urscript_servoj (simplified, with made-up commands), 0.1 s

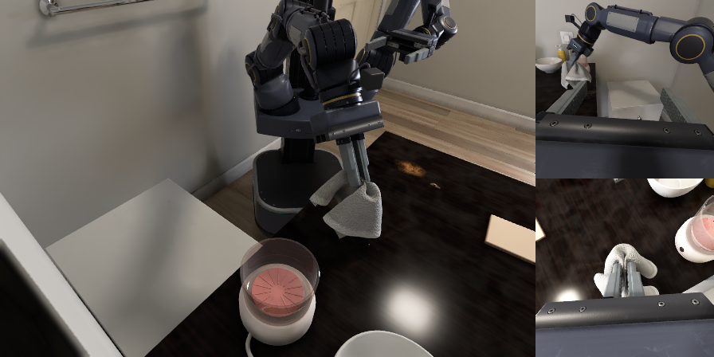R joints -23 60 -40 30 26 61 159, 767 -93 886, 57 21 -79, 35 -94 0, 8. L joints -10 -11 -13 131 83 52 56, 383 89 970, 52 -85 -7, -86 -52 -2, 110. Torso joints 277. Camera 1146 -288 1213, -76 8 -65, 8 100 2
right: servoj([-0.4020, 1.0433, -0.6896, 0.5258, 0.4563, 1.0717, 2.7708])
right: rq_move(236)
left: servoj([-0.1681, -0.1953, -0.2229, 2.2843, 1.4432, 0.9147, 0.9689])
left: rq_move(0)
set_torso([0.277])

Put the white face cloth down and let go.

right: servoj([-0.4199, 1.0338, -0.6740, 0.6722, 0.4667, 0.9431, 2.7324])
right: rq_move(245)
